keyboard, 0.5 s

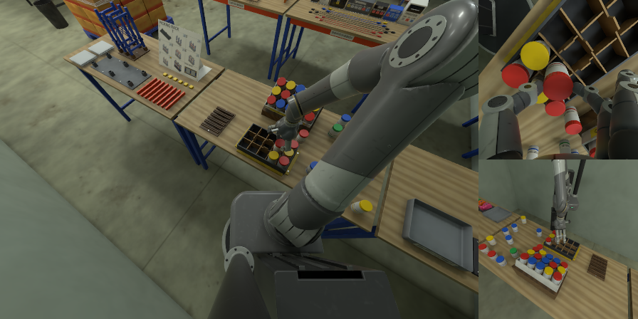R 224 725 469, -1 100 5, -22 -5 98, 47, tips 0 -37 175, 30 107 171, 0 33 178, -30 96 176. Base. Camera 858, 0 89 45, 100 0 0

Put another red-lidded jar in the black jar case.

> f40 x15 thumb 0 -4 2 middle 0 7 4
